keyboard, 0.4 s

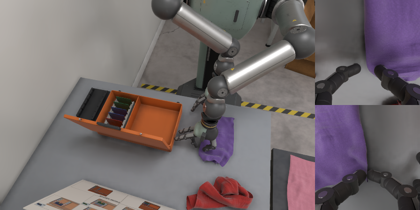R 170 861 524, -16 94 -31, -90 -2 43, 0, tips 0 -11 144, 23 77 145, 0 7 144, -23 78 145. L 106 862 355, -15 97 -21, 89 4 -46, 19, tips 0 19 145, 23 -103 129, 0 -18 147, -23 -103 129. Base. Camera 896, -7 83 55, 100 9 0

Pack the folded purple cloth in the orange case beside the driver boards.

R> d3 r4 s2 L> d2 r23 s6 i1 z11 thumb 0 5 0 middle 0 -5 0
